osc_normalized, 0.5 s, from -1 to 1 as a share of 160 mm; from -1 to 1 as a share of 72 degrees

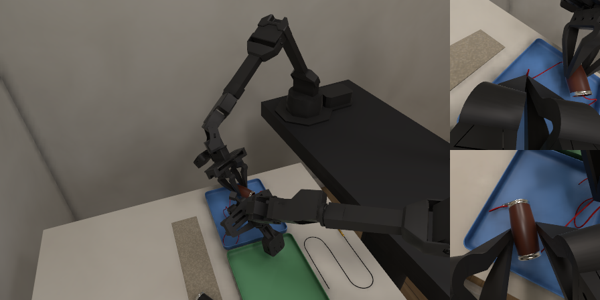R 446 -175 35, -20 53 -83, 82 55 16, 30. L 507 -97 49, 28 -71 -65, -93 -37 1, 0. Camera 687 471 722, -24 -75 -61, -93 35 -7

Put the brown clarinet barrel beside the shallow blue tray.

[0.002, -0.011, -0.053, -0.028, 0.082, -0.072, 0.19, -0.011, -0.020, -0.050, 0.009, 0.000, 0.000, 1.00]
